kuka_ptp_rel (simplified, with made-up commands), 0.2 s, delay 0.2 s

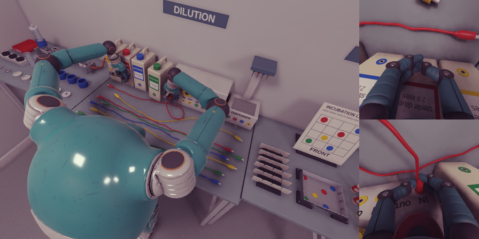R joints 92 30 -74 77 77 -70 -23, 568 28 49, 24 19 -95, -2 98 20, 4, tips 0 -12 144, 12 4 144, -12 13 146. L joints 74 70 -60 79 91 -75 -64, 572 351 58, 17 -13 -98, 0 99 -13, 0, tips 0 -1 141, 12 1 144, -12 1 144. Torso joints 471. Base. Camera -150 -293 784, 61 20 -76, 41 -91 8

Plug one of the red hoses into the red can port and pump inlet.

R: GRIP(0.0)
L: PTP_REL {A1 0.10, A2 1.38, A3 0.16, A4 2.73, A5 -0.57, A6 -0.57, A7 6.55}
L: GRIP(27.2)
L: SET_thumb({thumb_x 0.0, thumb_y 11.2, thumb_z 1.2})
L: SET_index({index_x 0.0, index_y -9.5, index_z 1.0})
L: SET_middle({middle_x 0.0, middle_y -9.7, middle_z 0.8})
